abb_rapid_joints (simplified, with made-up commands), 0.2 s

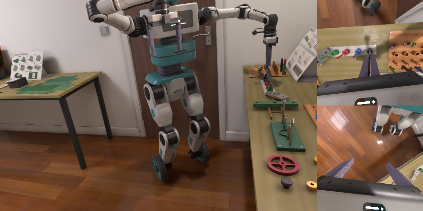R joints 121 50 -98 113 -66 97 -117, 388 -209 1076, 0 0 -100, 0 100 0, 128. L joints 25 87 -35 105 85 -82 70, 365 484 862, 0 0 -100, -80 60 0, 4. Torso joints 359. Base. Camera 1389 -687 1264, -86 34 -39, 42 90 -13
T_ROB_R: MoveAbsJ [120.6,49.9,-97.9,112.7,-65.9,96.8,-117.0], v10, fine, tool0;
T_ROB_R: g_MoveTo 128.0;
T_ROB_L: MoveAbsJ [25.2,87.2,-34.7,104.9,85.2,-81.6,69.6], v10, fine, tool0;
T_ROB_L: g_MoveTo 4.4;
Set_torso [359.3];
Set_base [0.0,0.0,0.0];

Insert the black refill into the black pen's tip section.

T_ROB_L: MoveAbsJ [24.8,87.0,-35.0,104.7,84.8,-80.9,69.6], v30, fine, tool0;
T_ROB_L: g_MoveTo 0.4;
Set_base [-0.2,-0.1,0.0];
